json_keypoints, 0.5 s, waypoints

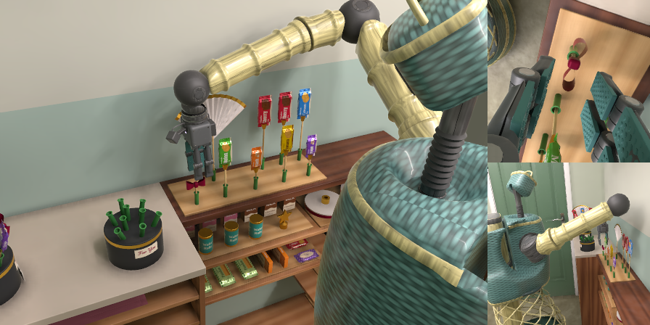R 644 -30 127, -4 -6 -100, 93 -36 -1, 38. Camera -127 655 815, 56 -62 -54, -73 -68 4
{"arm": {"points": [648.7, -22.9, 247.1, 617.2, -19.7, 127.7, 671.5, -40.5, 127.0]}}

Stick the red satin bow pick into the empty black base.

{"arm": {"points": [650.4, -21.2, 215.9, 618.9, -18.0, 96.6, 673.3, -38.8, 95.9]}}
